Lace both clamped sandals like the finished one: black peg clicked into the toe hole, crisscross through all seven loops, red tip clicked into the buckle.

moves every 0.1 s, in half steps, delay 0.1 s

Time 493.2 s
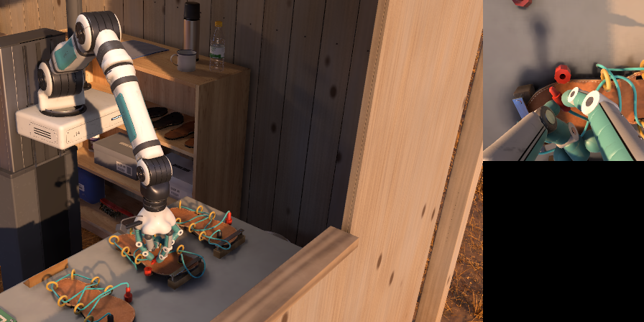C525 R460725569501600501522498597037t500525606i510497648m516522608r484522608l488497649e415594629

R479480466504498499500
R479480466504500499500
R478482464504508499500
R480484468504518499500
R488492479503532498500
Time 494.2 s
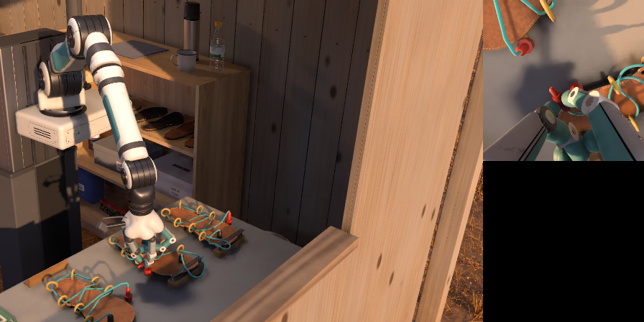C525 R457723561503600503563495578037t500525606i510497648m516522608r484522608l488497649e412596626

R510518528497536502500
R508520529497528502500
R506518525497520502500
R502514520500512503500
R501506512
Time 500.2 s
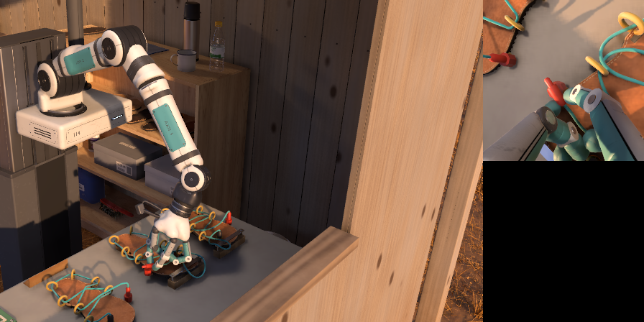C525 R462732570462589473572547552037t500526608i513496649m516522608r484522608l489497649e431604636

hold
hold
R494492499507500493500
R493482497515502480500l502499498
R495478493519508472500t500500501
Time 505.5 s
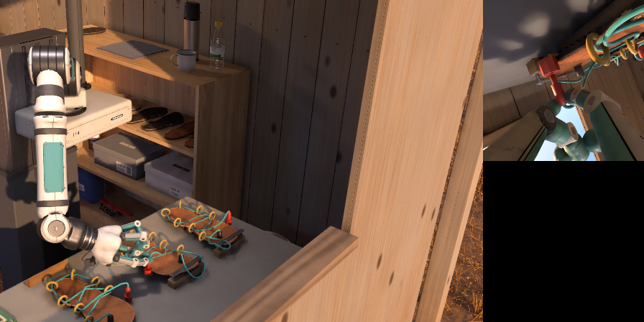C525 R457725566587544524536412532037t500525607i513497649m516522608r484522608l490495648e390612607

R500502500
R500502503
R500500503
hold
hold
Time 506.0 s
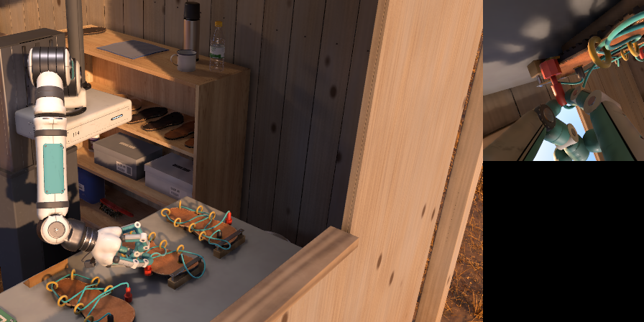C525 R457725566587544524536412532037t500525607i513498649m516522608r484522608l490496648e390613607

R497500502500500493500t500500502l504503498
R494502502502500486500l505504497
R493502500504500485500l507505496
R494502499502500486500l509505494
R496502501500500490500t500500501l511504493
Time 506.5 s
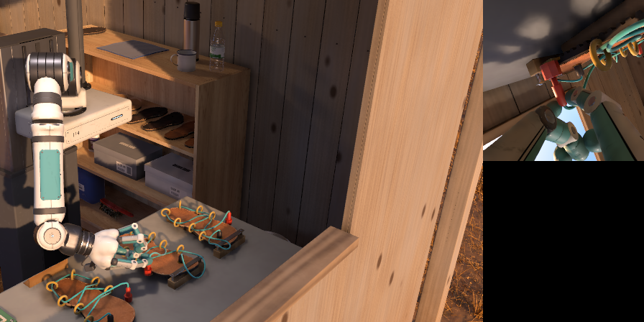C525 R456726566590536525528409531037t500525608i513499649m516522608r484522608l491498647e389618605

R498502504l511502493
R500502503
R500504503
hold
hold
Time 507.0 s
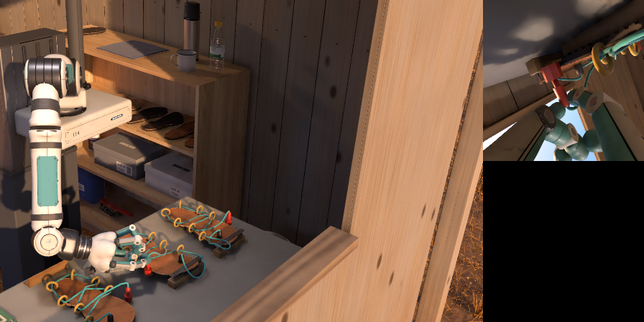C525 R456727566591533525525408531037t500525608i515501649m516522608r484522608l494501645e388620604

Rl498493503
Rl496490504
Rl497487504
R501502502l500486502
R503504500l505491499
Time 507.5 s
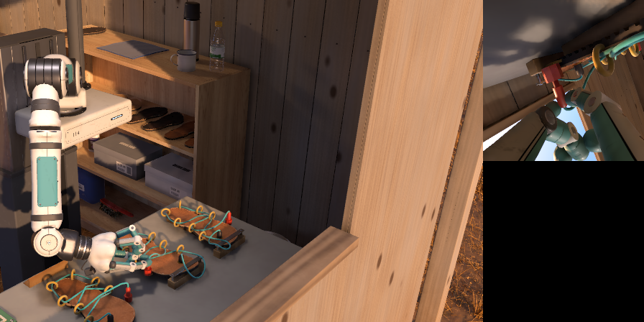C525 R456727566591533525525408531037t500525608i511499648m516522608r484522608l488492650e388620604

R502502499i497499499l507500497
R500502500
hold
hold
hold
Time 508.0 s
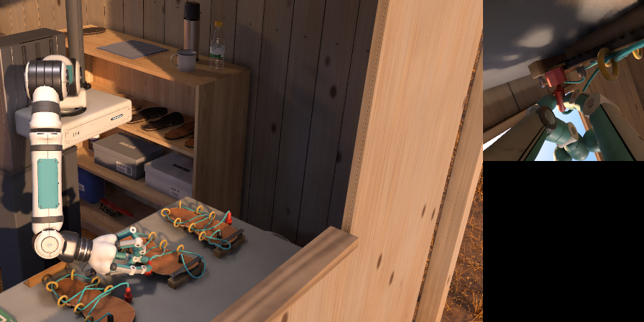C525 R456728565591533525525408531037t500525608i510501647m516522608r484522608l491488649e389621604

Rr505494502
hold
Rr505494502
Rr505494502
Rr505494502
Rr505494502
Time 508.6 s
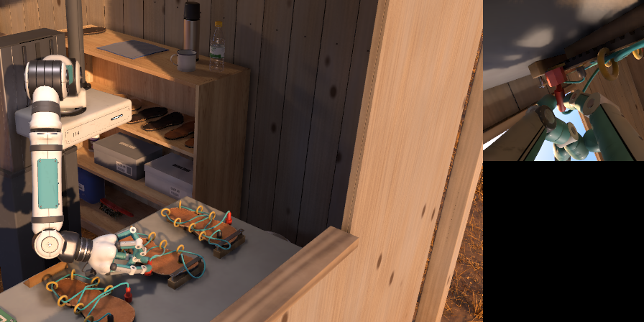C525 R456728565591533525525408531031t500525610i510501647m516522608r488515614l490488649e389621604

Rr505495502
hold
hold
R498498504
R497498507
R497498507
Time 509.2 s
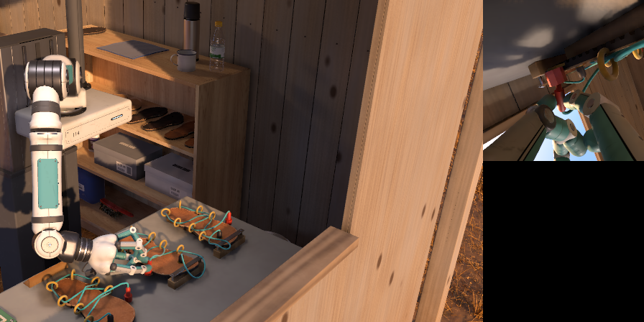C525 R456728566591533525525408531029t500524611i510501647m516522608r489512618l490488649e388621604

R497500507
hold
hold
hold
Rr506494501
Rr497507508
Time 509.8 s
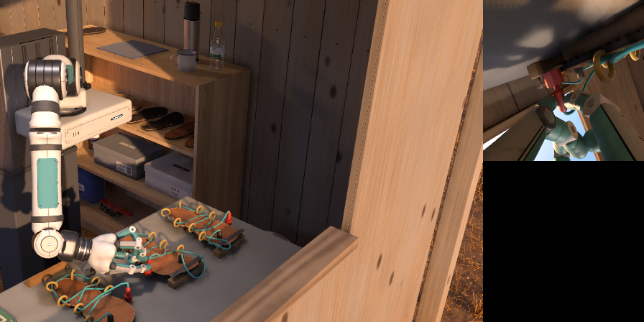C525 R456728566591533525525408531029t500525610i510501647m516522608r489512618l490489649e388621604

Rr494511509
Rr493512509
Rr492512508
Rr491512507
Rr491513506
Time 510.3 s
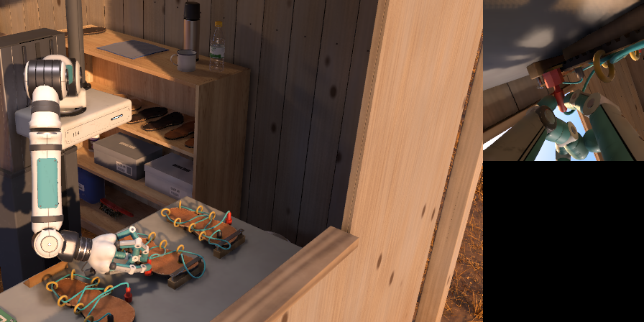C525 R456728566591533525525408531039t500525609i510501647m516522608r482524631l490489649e388621604

Rr492511505
Rr494509504
hold
hold
Rr505494503
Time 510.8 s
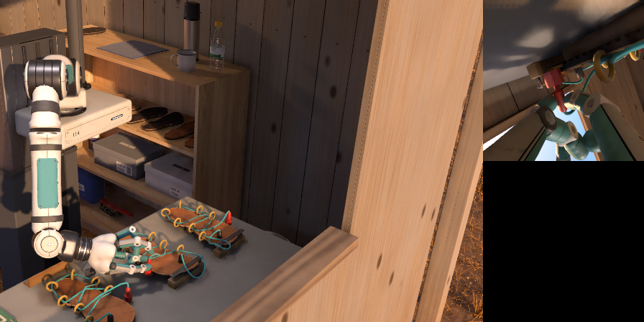C525 R456728566591533525525408531050t500525609i510501647m516522608r473538638l490489649e388621604

Rr504494503
Rr504494503
Rr504493503
Rr505493503
Rr505493502
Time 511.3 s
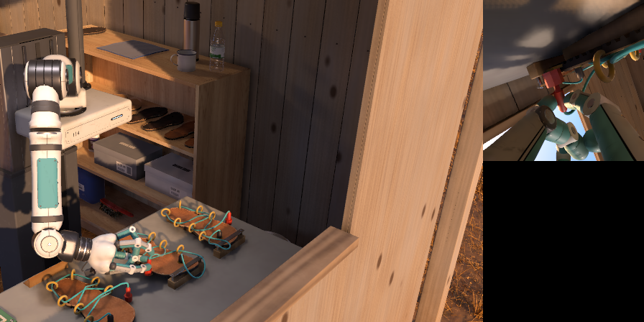C525 R456728566591533525525408531045t500525609i510501647m516522608r477532642l490489649e388621604

Rr505493502
hold
hold
hold
hold
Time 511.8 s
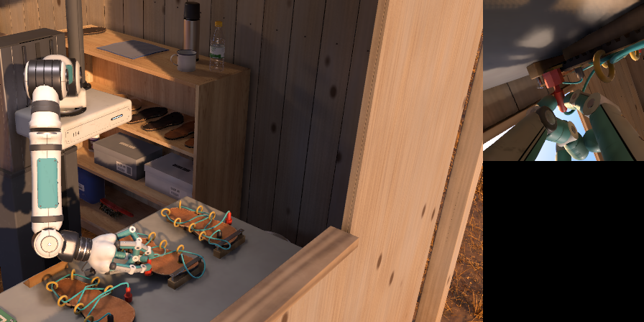C525 R456728566591533525525408531038t500525609i510501647m516522608r483523645l490489649e388621604

hold
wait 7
Rr505493501
hold
Rr505493501
Rr505493500
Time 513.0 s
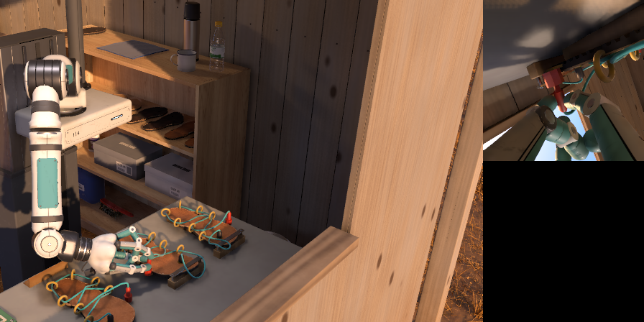C525 R456728566591533525525408531033t500525609i510501647m516522608r487517646l490489649e388621604

Rr505493500
Rr505493500
hold
hold
hold
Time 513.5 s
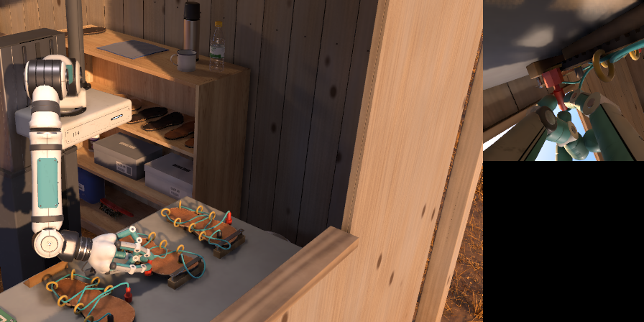C525 R456728566591533525525408531031t500525609i511500648m516522608r490515649l491489649e388621604

R497500502501500504500
R495502503500500507500
R495504503500500507500r506490496
R495504503500500507500i497500499
Ri497500499l502500499
